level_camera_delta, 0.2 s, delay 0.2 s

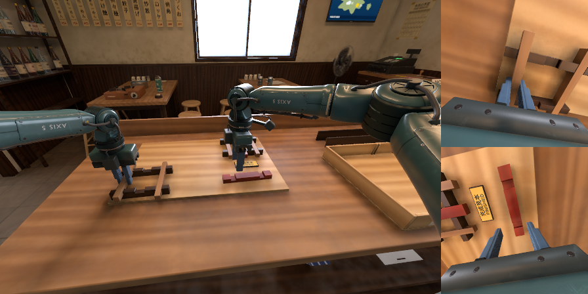R 55 328 453, -1 100 0, 15 0 -99, 52. L -304 372 412, 0 100 1, 99 0 14, 15. Base. Head -13 31. Camera 415, 0 52 86, 100 0 0

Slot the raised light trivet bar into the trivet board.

L500512500500500500485 B500500500 E500500
